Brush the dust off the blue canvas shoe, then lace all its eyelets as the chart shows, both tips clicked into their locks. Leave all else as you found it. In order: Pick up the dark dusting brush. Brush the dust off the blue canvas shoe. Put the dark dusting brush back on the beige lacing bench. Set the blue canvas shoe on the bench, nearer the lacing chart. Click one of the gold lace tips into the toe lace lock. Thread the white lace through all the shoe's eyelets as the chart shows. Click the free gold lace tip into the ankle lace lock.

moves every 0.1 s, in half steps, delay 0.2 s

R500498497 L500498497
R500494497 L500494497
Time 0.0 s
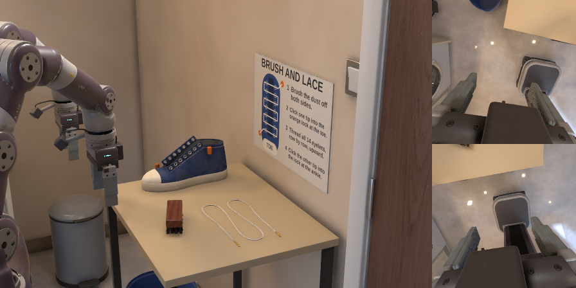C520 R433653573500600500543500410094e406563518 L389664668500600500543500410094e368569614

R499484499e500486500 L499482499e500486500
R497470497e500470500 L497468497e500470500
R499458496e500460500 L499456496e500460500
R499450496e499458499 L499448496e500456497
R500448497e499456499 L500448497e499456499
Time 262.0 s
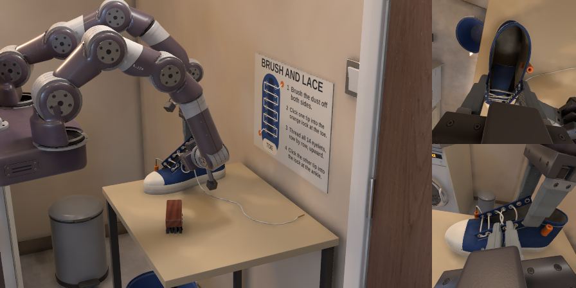C520 R475671680463534586581465548010e466590617 L479667694500600500552500414057e426565684

hold
R497498500500500500490
hold
hold
hold
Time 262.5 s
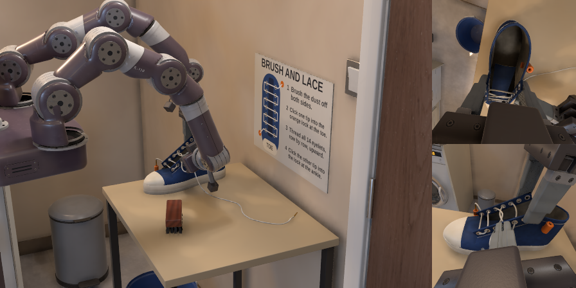C520 R476672680463535586580465548000e466592617 L479667694500600500551500414057e426565684

hold
hold
hold
hold
hold
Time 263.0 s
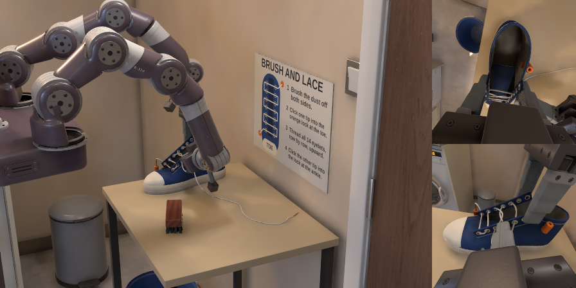C520 R476672680463535586580465548000e466592617 L479667694500600500551500414057e426565684

hold
hold
hold
hold
hold
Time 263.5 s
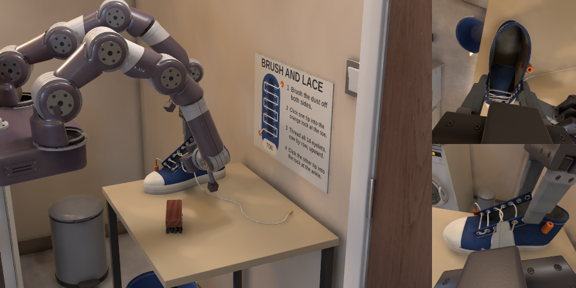C520 R476672680463535586580465548000e466592617 L479667694500600500551500414057e426565684

hold
hold
hold
hold
hold
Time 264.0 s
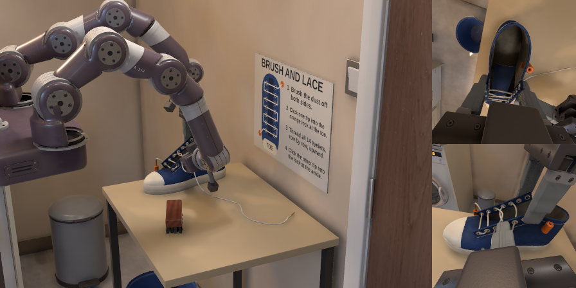C520 R476672680463535586580465548000e466592617 L479667694500600500551500414057e426565684

hold
hold
hold
R493498482
R490500462
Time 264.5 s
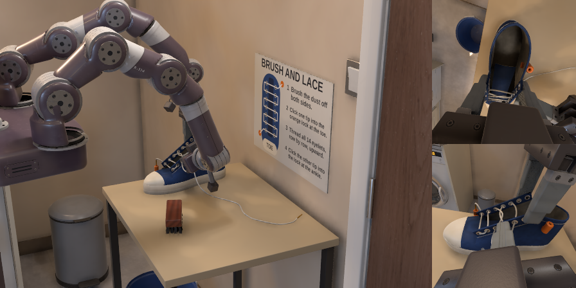C520 R476672680463535586580465548000e466592617 L479667694500600500551500414057e426565684

R489502455
R489502455e499500473
R488502456e497500472
R490500459500500500513
R492500474
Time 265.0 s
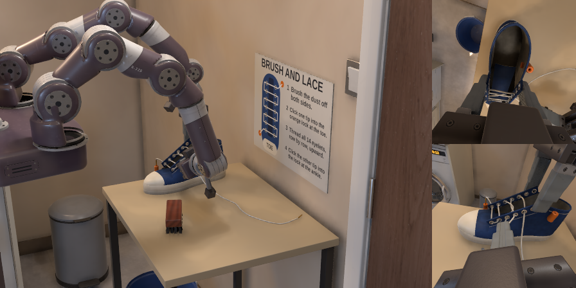C520 R474673670464535586580465548000e466591611 L479667694500600500551500414057e426565684

hold
hold
R499494504
R498478521
R501464541
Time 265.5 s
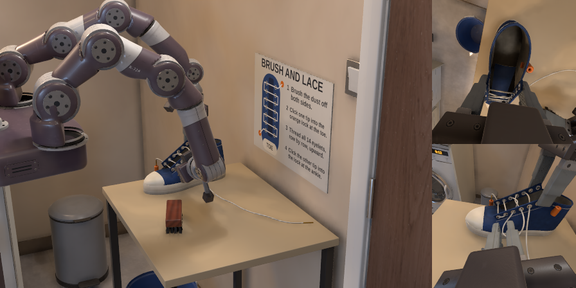C520 R473673665464535586581465548013e466590608 L479667694500600500551500414057e426565684

R505468554
R511482557500500500503
R505502542
R501514527501500499495
R500522514
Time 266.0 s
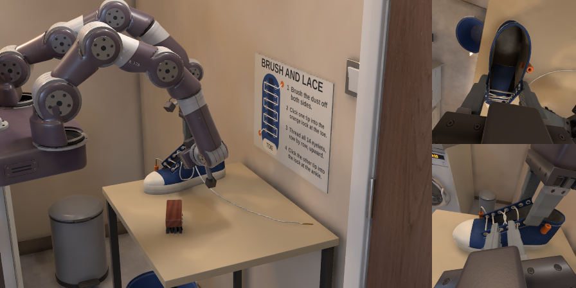C520 R475667677463535586580465548016e465586614 L479667694500600500552500414057e426565684

R504522507
R503514503
R500504500
hold
R496498499500500500489
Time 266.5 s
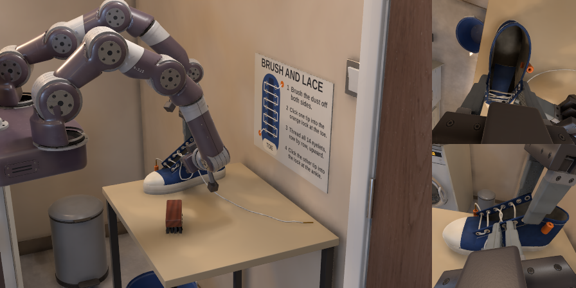C520 R476672680463534586580464548011e466592617 L479667694500600500551500414057e426565684

R497498500
hold
hold
hold
hold
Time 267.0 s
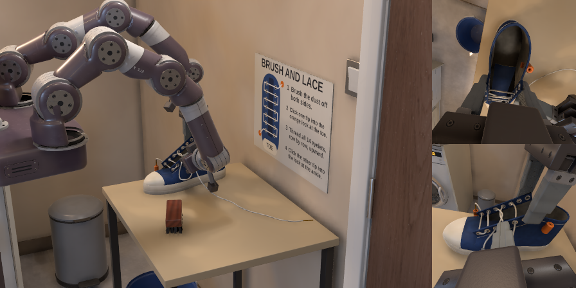C520 R476672680463534586580465548000e466592617 L479667694500600500551500414057e426565684

hold
hold
hold
hold
hold
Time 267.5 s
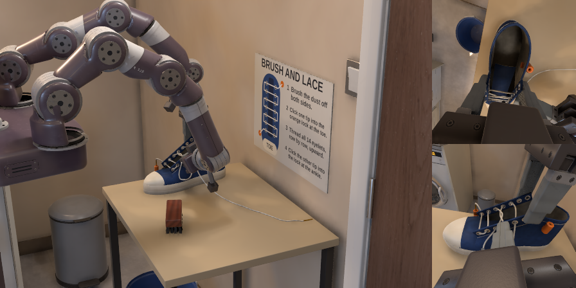C520 R476672680463534586580465548000e466592617 L479667694500600500551500414057e426565684

hold
hold
hold
hold
hold
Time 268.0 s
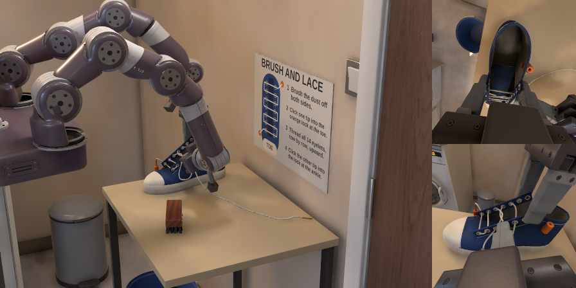C520 R476672680463534586580465548000e466592617 L479667694500600500551500414057e426565684

hold
hold
hold
hold
hold
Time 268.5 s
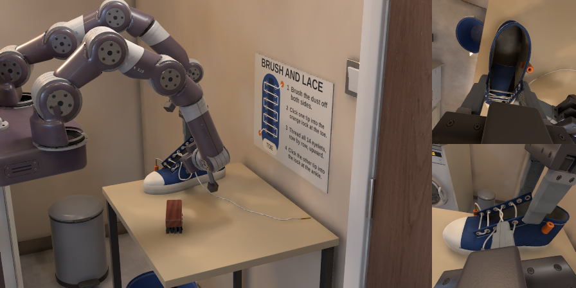C520 R476672680463534586580465548000e466592617 L479667694500600500551500414057e426565684

R500496472
R502494445
R503492435
R503492438
R503492438
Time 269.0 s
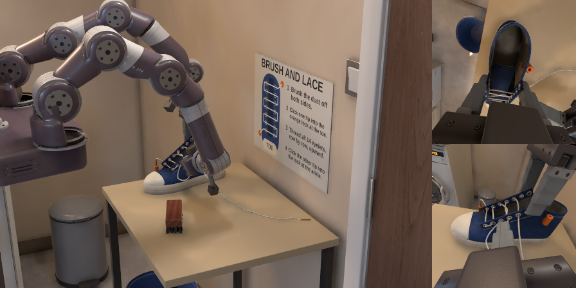C520 R476672673464534587580464548000e466591613 L479667694500600500552500414057e426565684

R503492438
R502492436
R500492441500500500513
R500496463
hold
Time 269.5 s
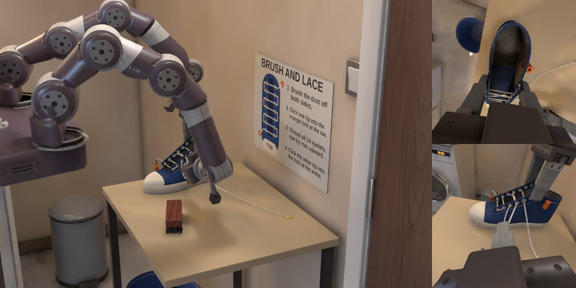C520 R478670655464534587581465548001e468589602 L479667694500600500552500414057e426565684

hold
R496494504
R488482525
R483472551
R485480571
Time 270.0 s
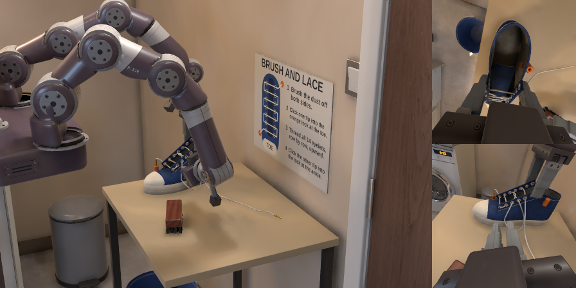C520 R478669653464534587581465548013e469588599 L479667694500600500551500414057e426565684

R492492581
R495500581500500500500
R495506575500500500503
R495514555
R497518534500502500495
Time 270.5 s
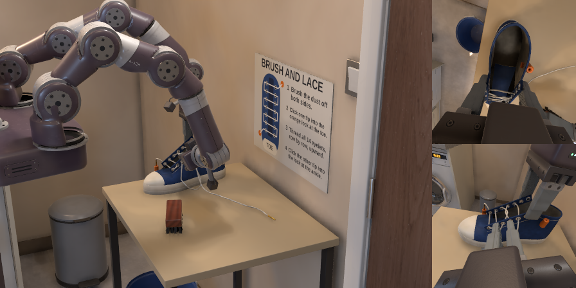C520 R476667673463535586580465548013e466585611 L479667694500600500552500414057e426565684

R500522517
R503524509
R503516503
hold
R497498500500500497500
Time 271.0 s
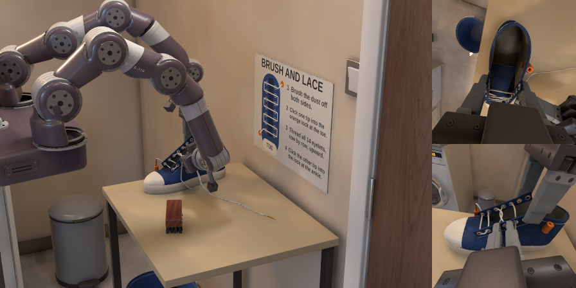C520 R476673680463534586581465548011e466591617 L479667694500600500551500414057e426565684

hold
hold
R500498500500500500489
hold
R497498500
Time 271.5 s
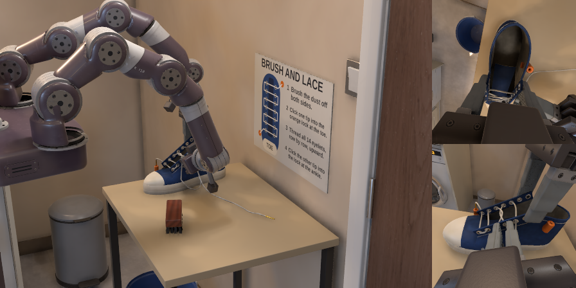C520 R476673680464535586580465548006e466592617 L479667694500600500551500414057e426565684

hold
hold
hold
hold
hold
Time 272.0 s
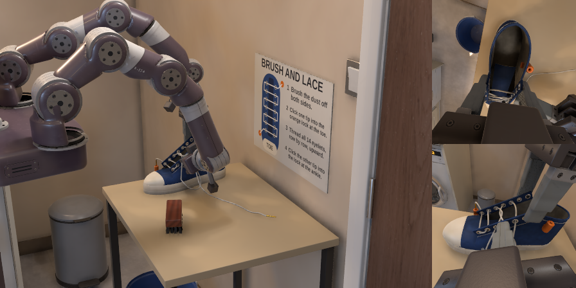C520 R476673680464535586580465548000e466592617 L479667694500600500551500414057e426565684

hold
hold
hold
hold
hold
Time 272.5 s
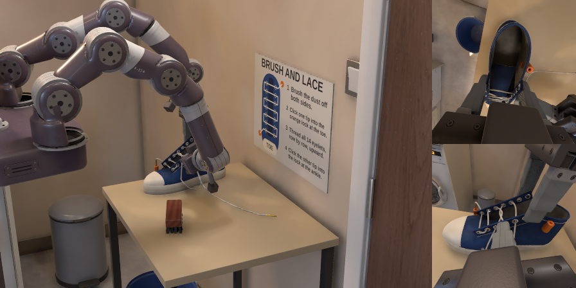C520 R476673680464535586580465548000e466592617 L479667694500600500551500414057e426565684

hold
hold
hold
hold
hold
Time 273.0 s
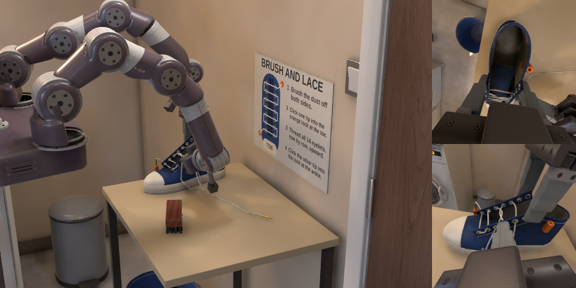C520 R476673680464535586580465548000e466592617 L479667694500600500551500414057e426565684

hold
hold
hold
hold
hold
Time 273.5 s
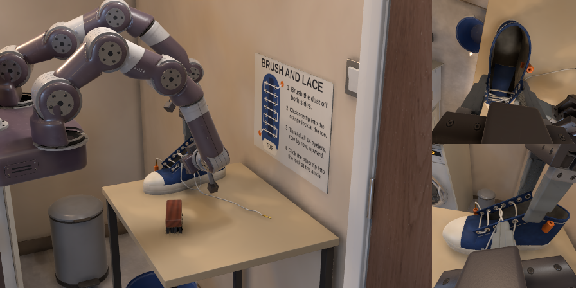C520 R476673680464535586580465548000e466592617 L479667694500600500551500414057e426565684

hold
hold
hold
hold
hold
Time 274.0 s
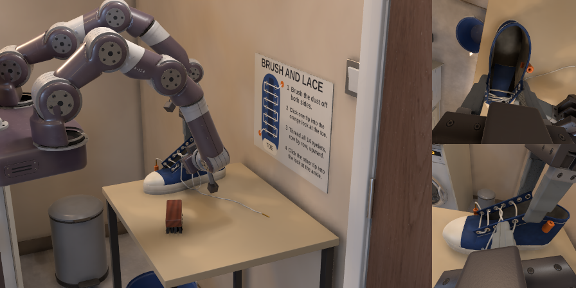C520 R476673680464535586580465548000e466592617 L479667694500600500551500414057e426565684

hold
hold
hold
hold
hold
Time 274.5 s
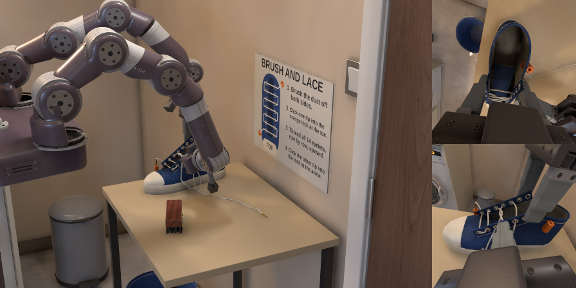C520 R476673680464535586580465548000e466592617 L479667694500600500551500414057e426565684

hold
hold
hold
hold
hold
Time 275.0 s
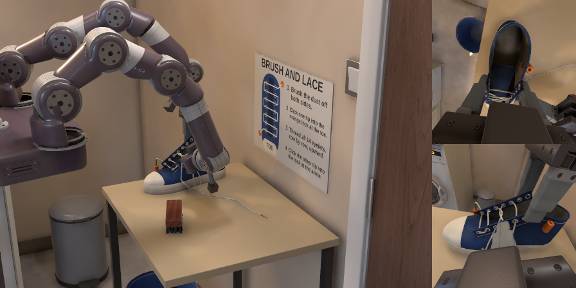C520 R476673680464535586580465548000e466592617 L479667694500600500551500414057e426565684

hold
hold
hold
hold
hold
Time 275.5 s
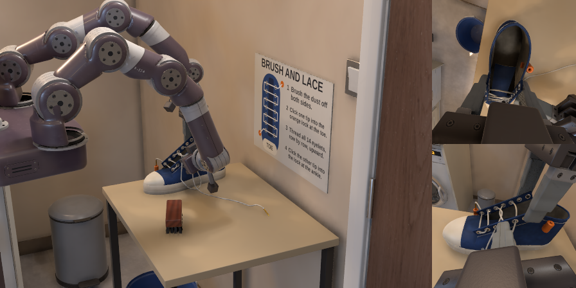C520 R476673680464535586580465548000e466592617 L479667694500600500551500414057e426565684

hold
hold
hold
hold
hold
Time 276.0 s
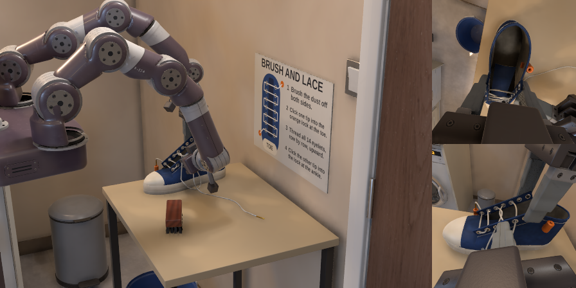C520 R476673680464535586580465548000e466592617 L479667694500600500551500414057e426565684

hold
hold
R497498500501500501510
R499496499508496506500
R501494499515492510500
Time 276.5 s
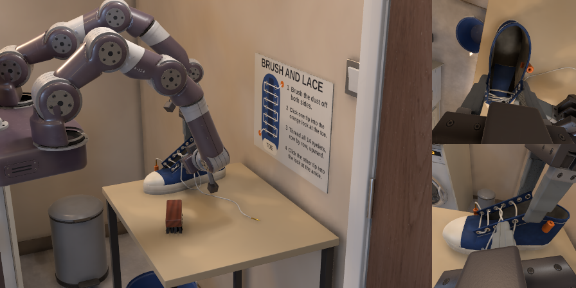C520 R476673680464535586580465548000e466592617 L479667694500600500551500414057e426565684

R501494499520490511500
R500492497521492513500
R500492497523492514500
R500492500523494511500
R497496503514496506500
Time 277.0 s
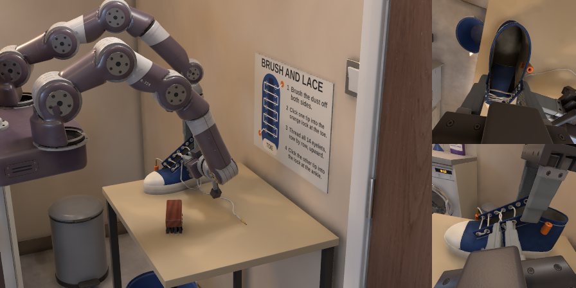C520 R477672680455517587580465548010e469601616 L479667694500600500551500414057e426565684

R493498507
R490498510
R491498508
R494498506
hold
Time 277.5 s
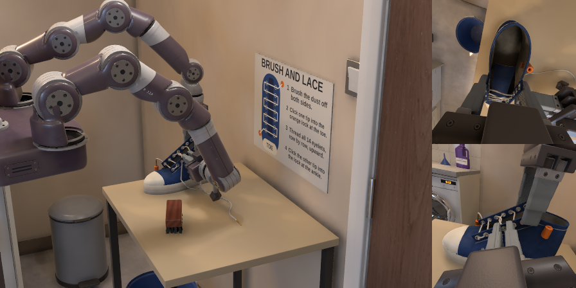C520 R476671681451508587580464548010e470608617 L479667694500600500551500414057e426565684

hold
R497498500500500500490
hold
hold
hold
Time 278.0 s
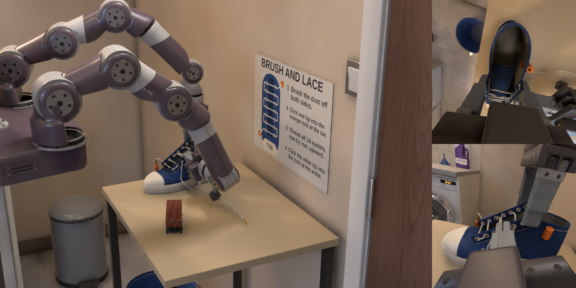C520 R476671681452508587580465548000e469608617 L479667694500600500551500414057e426565684

hold
hold
hold
hold
hold
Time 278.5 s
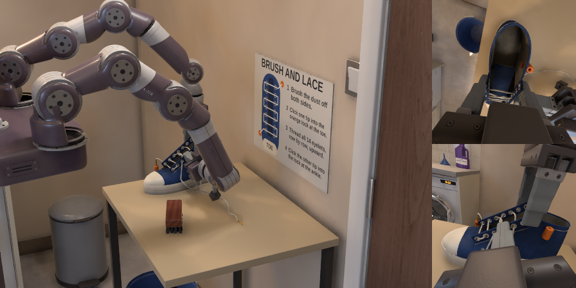C520 R476671681452508587580465548000e469608617 L479667694500600500551500414057e426565684

hold
hold
hold
hold
hold
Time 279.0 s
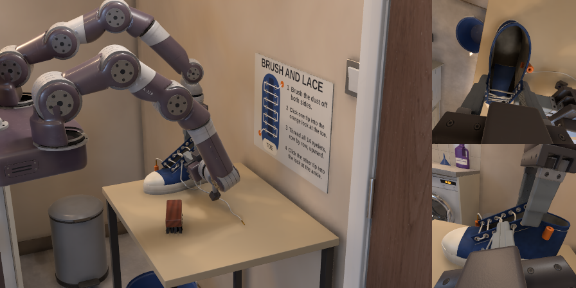C520 R476671681452508587580465548000e469608617 L479667694500600500551500414057e426565684

hold
hold
hold
hold
hold
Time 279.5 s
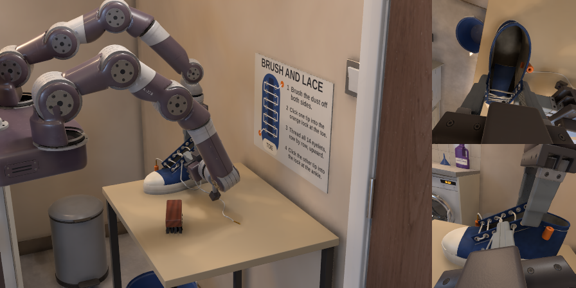C520 R476671681452508587580465548000e469608617 L479667694500600500551500414057e426565684

hold
hold
hold
hold
hold
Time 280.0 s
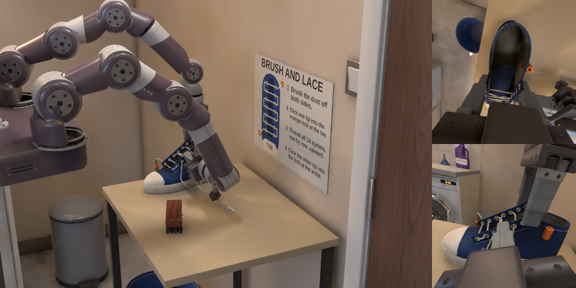C520 R476671681452508587580465548000e469608617 L479667694500600500551500414057e426565684

hold
hold
hold
hold
hold
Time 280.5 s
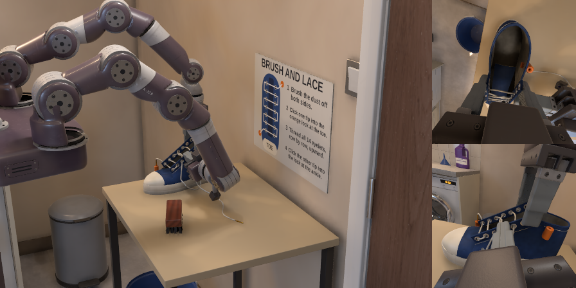C520 R476671681452508587580465548000e469608617 L479667694500600500551500414057e426565684

hold
hold
hold
hold
hold
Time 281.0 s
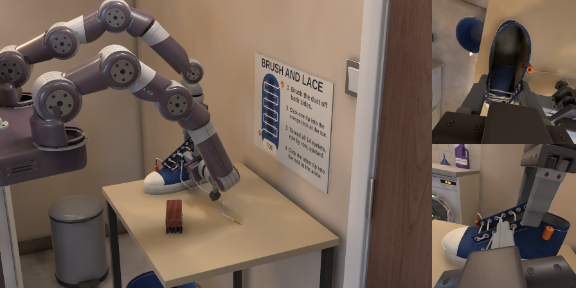C520 R476671681452508587580465548000e469608617 L479667694500600500551500414057e426565684

hold
hold
hold
hold
hold
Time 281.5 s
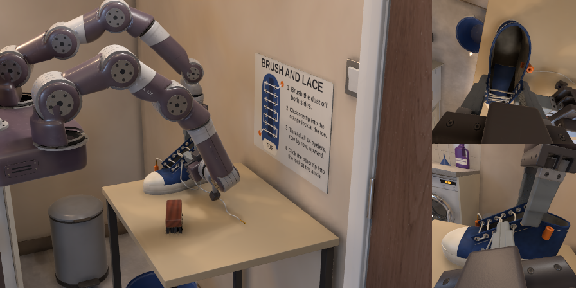C520 R476671681452508587580465548000e469608617 L479667694500600500551500414057e426565684

hold
hold
hold
hold
hold
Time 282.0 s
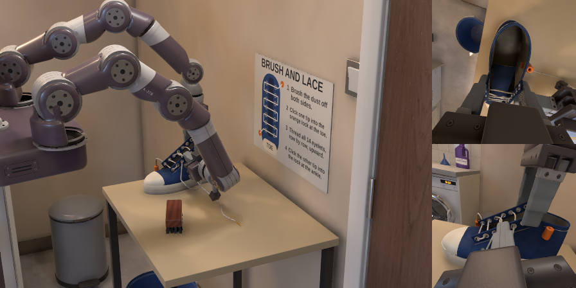C520 R476671681452508587580465548000e469608617 L479667694500600500551500414057e426565684

hold
hold
hold
hold
hold
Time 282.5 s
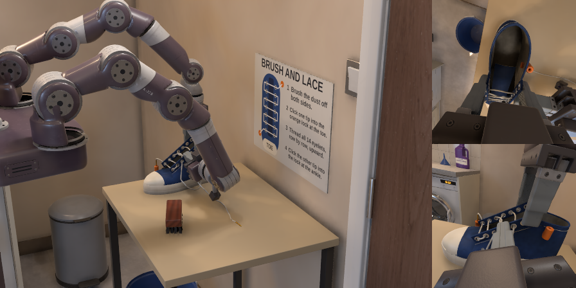C520 R476671681452508587580465548000e469608617 L479667694500600500551500414057e426565684

hold
R502494482489504494500
R506490460479510487500e493438473 Le503504500
R506490452473510484500
R507492451473510484500
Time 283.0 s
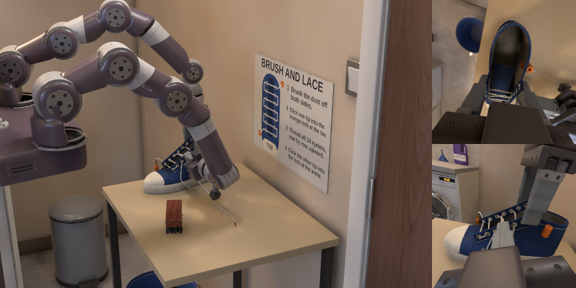C520 R476671679454514588581465548000e469606616 L479667694500600500551500414057e426565684

R515492441477508486500
R522492431480506489500
R527494425482506490500
R529494424483506491500
R530494422483506491500
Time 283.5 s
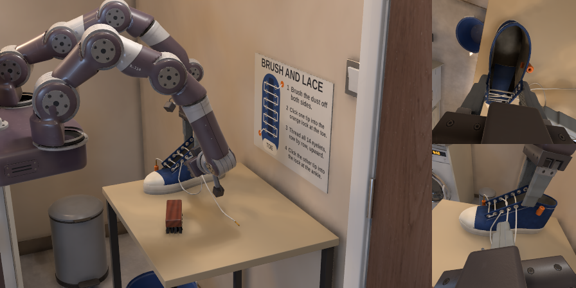C520 R481669663465537586581465548000e468588606 L479667694500600500552500414057e426565684

R532494421483506491500
R529494421485504490500
R529496421483506489500
R529496421483506491500
R529496427484506493513
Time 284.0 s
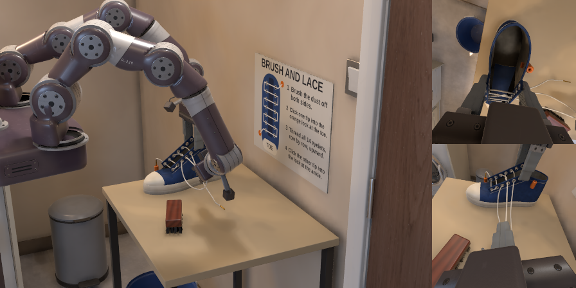C520 R490668641474551582580465548000e467580594 L479667694500600500552500414057e426565684

R519496453490504493500
hold
hold
R494494506
R477482534
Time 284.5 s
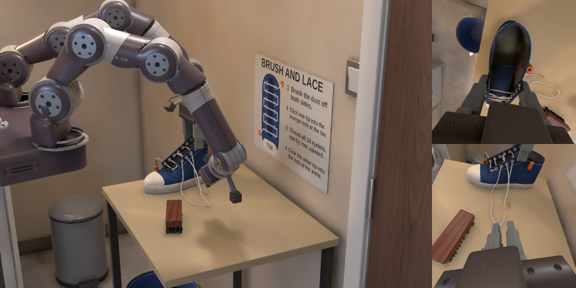C520 R495667629480560578581464547013e466576587 L479667694500600500551501414057e426565684

R463470562
R464476563503498503500
R473488552508496506500
R481498544510494507500
R483500542511494506500
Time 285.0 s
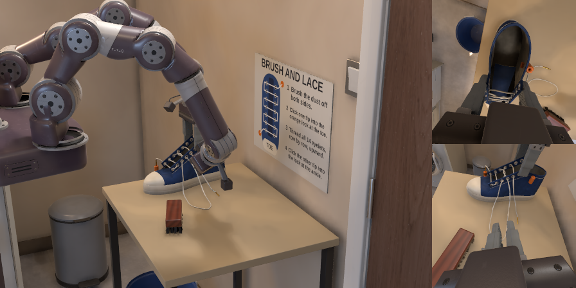C520 R488663640479558578581465548013e463571593 L479667694500600500552500414057e426565684

R481500544511496506500
R480500542511496506500e498524521 Le500502503
R480500542511496506500
R481500544511496506500
R483500542508496506500
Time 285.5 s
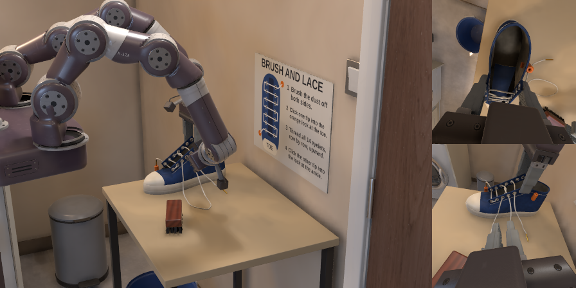C520 R484664652471549582580465549013e464576599 L479667694500600500551500414057e426565684

R483500542508496506500
R483500542511496506500
R481500544511498506500
R481500544511498506500
R480500542511496506500
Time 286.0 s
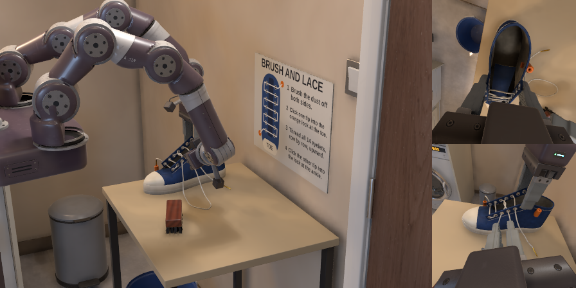C520 R480664664465539585580465549013e465581605 L479667694500600500551500414057e426565684

R481500541511496506500
R483502542510498504500
R483506542506498503500
R487510538503500500500
R491506523
